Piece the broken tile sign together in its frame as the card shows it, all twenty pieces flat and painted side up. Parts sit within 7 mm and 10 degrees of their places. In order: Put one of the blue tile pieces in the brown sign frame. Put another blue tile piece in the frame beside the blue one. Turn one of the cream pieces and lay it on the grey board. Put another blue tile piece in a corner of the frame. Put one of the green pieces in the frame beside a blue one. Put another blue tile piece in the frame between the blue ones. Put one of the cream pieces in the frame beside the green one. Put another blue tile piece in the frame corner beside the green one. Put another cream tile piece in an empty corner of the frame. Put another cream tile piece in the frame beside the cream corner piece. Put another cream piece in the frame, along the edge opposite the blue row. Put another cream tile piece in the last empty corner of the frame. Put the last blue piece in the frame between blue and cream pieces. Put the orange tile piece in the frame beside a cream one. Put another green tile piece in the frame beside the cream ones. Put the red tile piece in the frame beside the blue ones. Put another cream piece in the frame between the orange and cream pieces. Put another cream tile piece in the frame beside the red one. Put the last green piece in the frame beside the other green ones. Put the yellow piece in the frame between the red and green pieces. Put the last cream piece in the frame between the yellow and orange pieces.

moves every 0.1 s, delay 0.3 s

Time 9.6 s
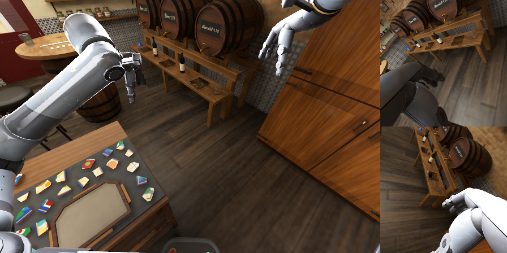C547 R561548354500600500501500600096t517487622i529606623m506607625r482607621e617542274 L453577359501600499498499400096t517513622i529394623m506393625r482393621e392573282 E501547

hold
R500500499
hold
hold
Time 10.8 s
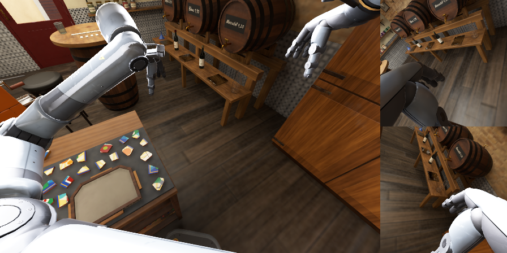C550 R582547341500600500519500598096t517487622i529606623m506607625r482607621e623541253 L478576366500600499480499402096t517513622i529394623m506393625r482393621e404573301 E512550

E562513
hold
hold
hold
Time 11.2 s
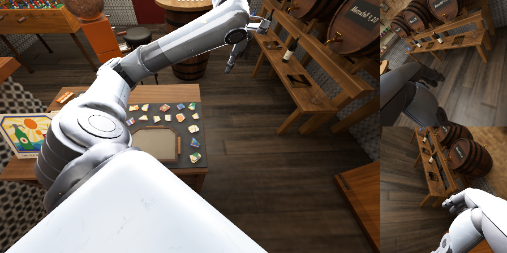C556 R627544288500600500565500576096t517487622i529606623m506607625r482607621e620538191 L548573361500600499435499424096t517513622i529394623m506393625r482393621e452570341 E541556

hold
hold
hold
hold
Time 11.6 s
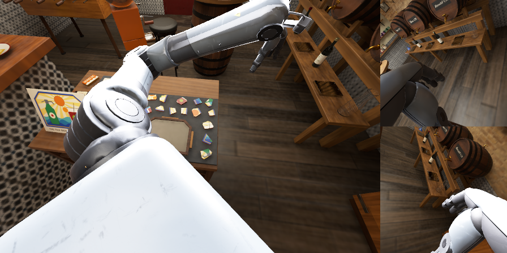C557 R633544274500600500573500569096t517487622i529606623m506607625r482607621e615538178 L562573355500600499427499432096t517513622i529394623m506393625r482393621e464570346 E547557

Lm500505500r500501500
Lm500529496r502518501
Lm500554478r504547491
Li500501500m500554461r505563462
Lm500534455r503548446
Lm500513470
Lr500503479
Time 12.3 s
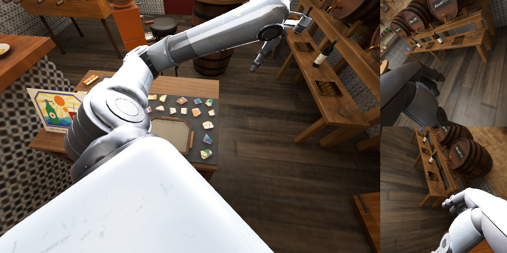C557 R633544274500600500573500569096t517487622i529606623m506607625r482607621e615538178 L562573355500600499427499432082t517513622i529394623m506434614r485425619e464570346 E547557

Lm500501496r500500494
L499501501t500498501i499506502
L495508504501501499500t500493502i499513502
L489518509502501499500t500489502i499516499
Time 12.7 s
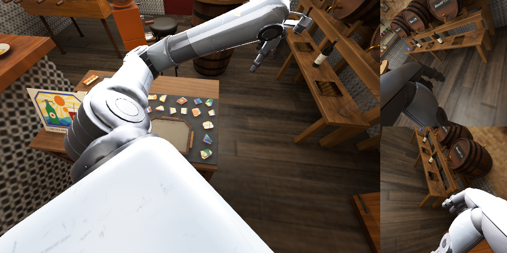C557 R633544274500600500573500569096t517487622i529606623m506607625r482607621e615538178 L562573355500600499427499432071t517513622i529395624m506456576r487460568e465570346 E547557

L482531517502502499500t500490501
L476540522t500489499i500509491
L473545525500502500500t500490493
L473546525500503500500t500490490i500504493
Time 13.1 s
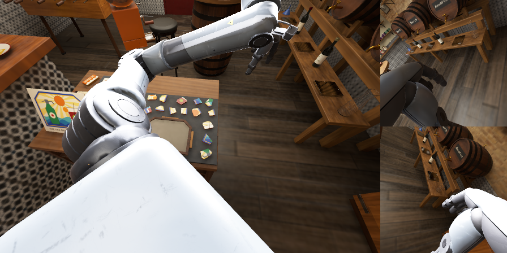C557 R633544274500600500573500569096t517487622i529606623m506607625r482607621e615538178 L559578358501600501426501433055t517505624i528410625m506456575r487460567e460571345 E547557

L474546525500503500500t500493497i500502499
L474545525500503500500t500502501i500500499
L474545525500503500500t500499498
L474546525500502500500t500497497i500502499
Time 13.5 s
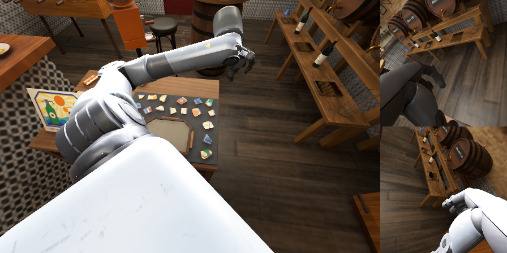C557 R633544274500600500573500569096t517487622i529606623m506607625r482607621e615538178 L548598369501600501423502436038t517492617i527417616m506456575r487460567e444577339 E547557

L474546525500502500500t500499497i500500499
L474546525500502500500t500500498
L474545525501502500500i500499500
L474545526501503500500
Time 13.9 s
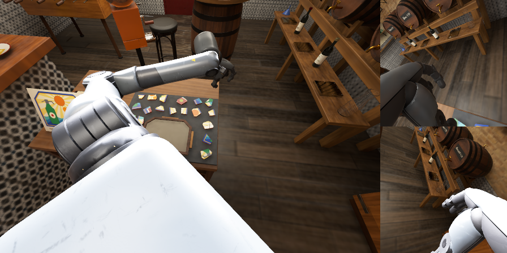C557 R633544274500600500573500569096t517487622i529606623m506607625r482607621e615538178 L536618380501600501421501439036t517489616i527418615m506456575r487460567e433581332 E547557

L473545526500503500500
L473545526500502500500
L475541524501502500500
L478537521
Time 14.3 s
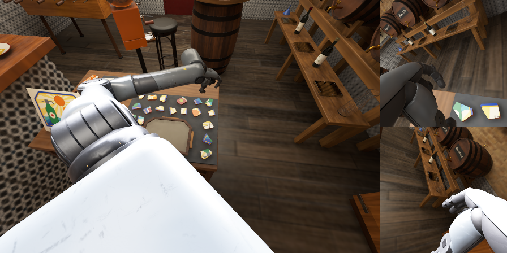C557 R633544274500600500573500569096t517487622i529606623m506607625r482607621e615538178 L525638391501600501418501442037t517490614i527417615m506456575r487460567e429584328 E547557

L484527516500501500500
L490517510
L495508505
hold
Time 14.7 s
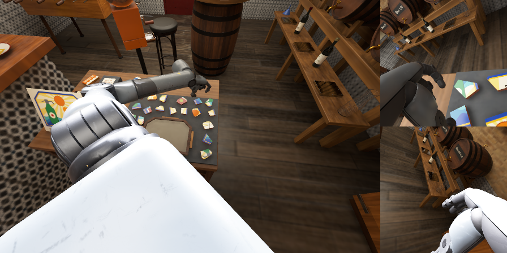C557 R633544274500600500573500569096t517487622i529606623m506607625r482607621e615538178 L514655400501600501417501444037t517490614i527417615m506456575r487460567e430587326 E547557

L499499500501500500500
hold
L500501500
L499510500
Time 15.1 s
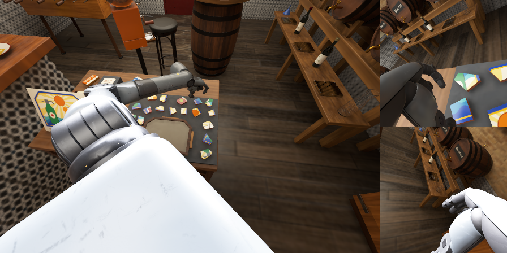C557 R633544274500600500573500569096t517487622i529606623m506607625r482607621e615538178 L513659402501600500417501445037t517490614i527417615m506456575r487460567e432588327 E547557

L498519499
L498523499
L499522500
L499518500
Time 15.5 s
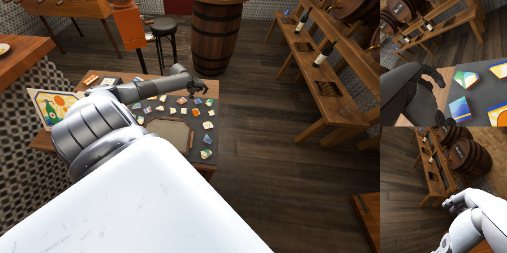C557 R633544274500600500573500569096t517487622i529606623m506607625r482607621e615538178 L512662402501600501417501445037t517490614i527417615m506456575r487460567e432588327 E547557

L500514500
L500511500
L500509500
L499506500
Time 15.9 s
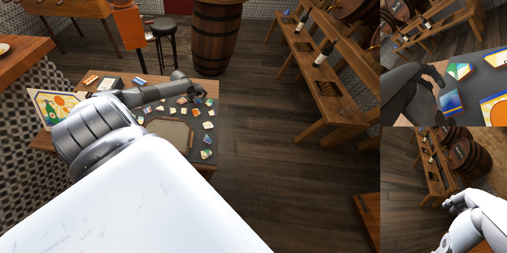C557 R633544274500600500573500569096t517487622i529606623m506607625r482607621e615538178 L512670401501600501416501445037t517490614i527417615m506456575r487460567e435592326 E547557

hold
hold
hold
L500500499
Lt500498496i500503496
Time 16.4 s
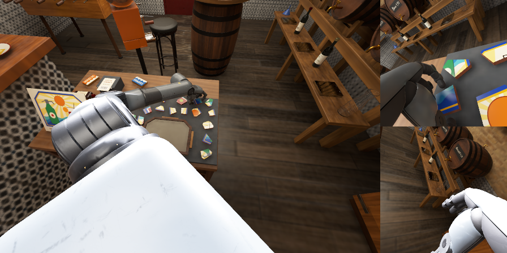C557 R633544274500600500573500569096t517487622i529606623m506607625r482607621e615538178 L512673402501600501416501445036t517490614i527417615m506456575r487460567e436594326 E547557

L500500499t500492494i499508494
Lt500488494i499512494
Lt500489497i499511497
Lt500497499i500502499
Lt500497499i500502499m500500499r500499499
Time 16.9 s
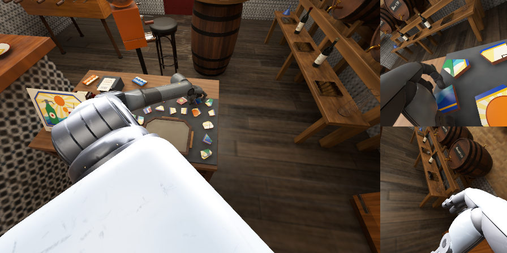C557 R633544274500600500573500569096t517487622i529606623m506607625r482607621e615538178 L512673401501600501416501445029t517486610i527423611m506456575r487460567e436594325 E547557

Lm500500497r500500497
Lt501496499i500503499
L500499500t501495499i500504499m500500497r500500497
L500493500i500505499m500500497r500500497
L499486498500499500500t500494498i499506498m500500497r500500497
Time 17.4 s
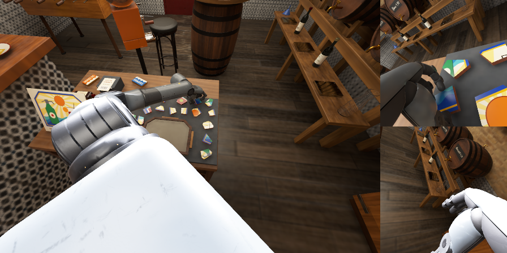C557 R633544274500600500573500569096t517487622i529606623m506607625r482607621e615538178 L512673401501600501416501445021t517480608i526428609m506456573r487460565e436594325 E547557

L495481490500496500500i499507498m500500497r500500497
L489481478500492500500t500493498m500500497r500500497
L481486465500487500500
L475491455499483500500m500500497r500499497
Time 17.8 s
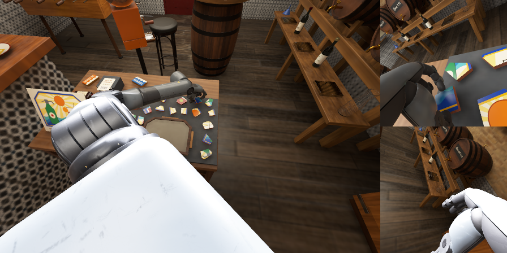C557 R633544274500600500573500569096t517487622i529606623m506607625r482607621e615538178 L511669400501600501417502444021t517480608i526428609m506456569r487460562e434592325 E547557

L472496451499481499500
L472499451500481499500
L472502451500481500500m500499498r500499499
L472502452500480500500
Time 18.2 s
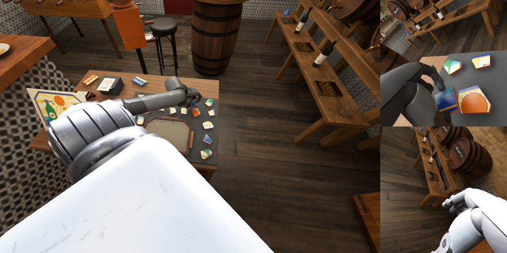C557 R633544274500600500573500569096t517487622i529606623m506607625r482607621e615538178 L502663385501600501431501428021t517480608i526428609m506456566r487459558e421593313 E547557

L471502452499480500500
L471502452499480500500e494504437
L471501452500480501500e498499436
L471502451500481501500
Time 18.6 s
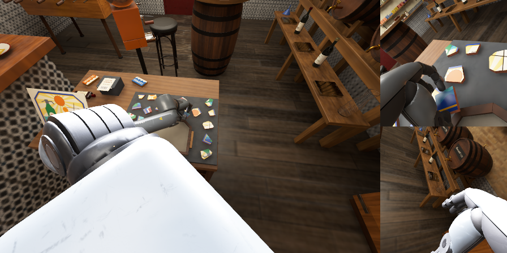C557 R633544274500600500573500569096t517487622i529606623m506607625r482607621e615538178 L490663365502600502455502411022t516480608i526428609m506455564r487458557e412599287 E547557

L471502451499481500500
L472502452499481500500
L474503456499482500500e514482442
L477504461499484500500e508478457
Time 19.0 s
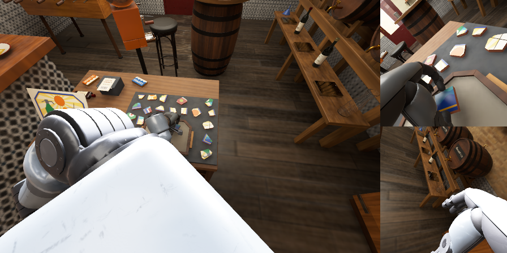C557 R633544274500600500573500569096t517487622i529606623m506607625r482607621e615538178 L478663344501600502482502402022t516480608i526428609m506455564r487458557e411599259 E547557

L483506471499488500500e501481476
L489507482500492500500t502493499r500499499e500488487
L495505492e501495494
L498502497
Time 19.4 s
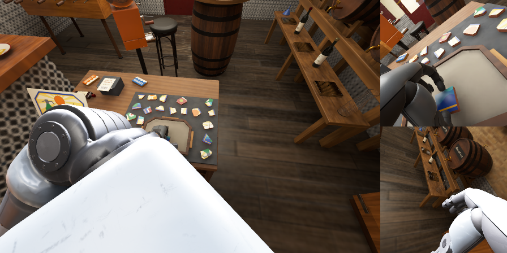C557 R633544274500600500573500569096t517487622i529606623m506607625r482607621e615538179 L467664326500600502508502400022t516480608i526428609m506455564r487458557e415591235 E547557

hold
hold
L500500501499501500500
L500501502500502500500
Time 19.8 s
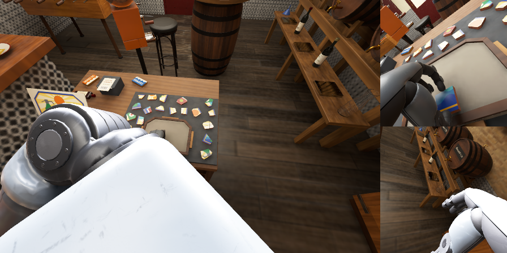C557 R633544274500600500573500569096t517487622i529606623m506607625r482607621e615538178 L465665323500600502512502401022t517480608i526428609m506455564r486457556e415588231 E547557

L499504502500502500500
L499506501
L500506501
L500506500
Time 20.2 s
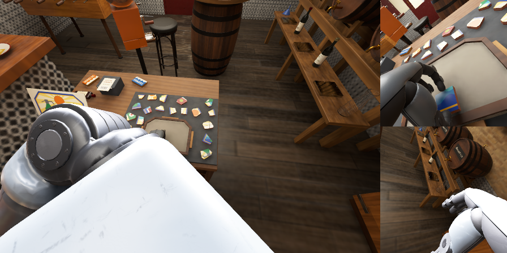C557 R633544274500600500573500569096t517487622i529606623m506607625r482607621e615538178 L465666323500600502511502401022t518480608i526428609m506455564r486457556e415587232 E547557

L500504500
L500502500t501495499i500505498
L500501500t500498499i500502499
Lt500501500i500499500
